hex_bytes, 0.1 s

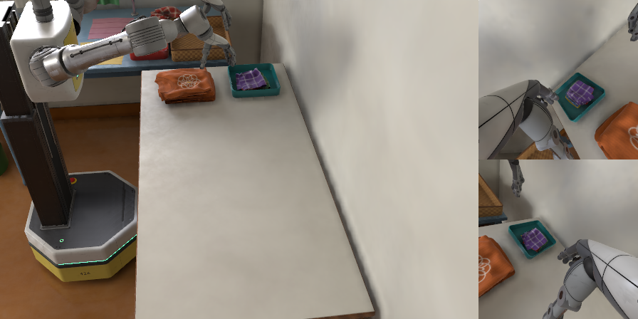R -74 1028 1680, -9 100 -5, 88 10 46, 104, tips 9 -10 133, 25 112 135, 7 113 135, -12 113 131. L -95 1024 1984, -10 99 -1, -99 -10 1, 104, tips 9 10 133, 25 -112 135, 7 -113 135, -11 -113 131. Base. Camera 1288, 1 68 74, 100 -2 0

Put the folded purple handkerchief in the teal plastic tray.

done
